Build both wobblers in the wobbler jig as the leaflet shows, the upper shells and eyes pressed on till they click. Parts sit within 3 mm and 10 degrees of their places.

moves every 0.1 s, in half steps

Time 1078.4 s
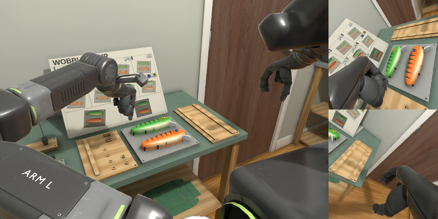C529 R590577419500600500465500594060t515509624i524584625m506584626r490540566l479539560e672551373 L471590402502600502477503403000t521456580i517453624m506456575r490460566l477461560e433547307

L477490465491488505500
L489496482
L496496494
hold
hold
hold
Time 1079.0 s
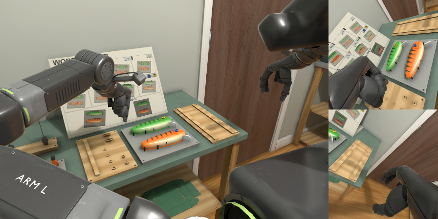C529 R590578419500600500465500594060t515509624i524584625m506584626r490540566l479539560e672551373 L468590398500600499480499402000t521456580i517453624m506456575r490460566l477461560e432546303

hold
hold
L503498499
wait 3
Lt500500502i500496501
Lt499502518i499482504m499500511r500501505l501501501
Lt496519538i498463504m498490531r499499524l501503514
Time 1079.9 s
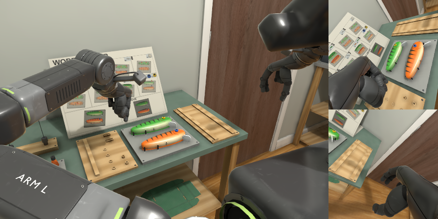C529 R590578419500600500465500594060t515509624i524584625m506584626r490540566l479539560e672551373 L469590399500600499480499402000t521456590i517445626m506457580r490461569l478462561e432546303

Lt495542541i503449500m498462547r498473550l499490538
Lt495552526m498440539r498446551l495456546
Li505472495m500455521r498436530l493434528
Lm500473502r500462508l496448507
Lt500507498m500489499r500481498l499472493
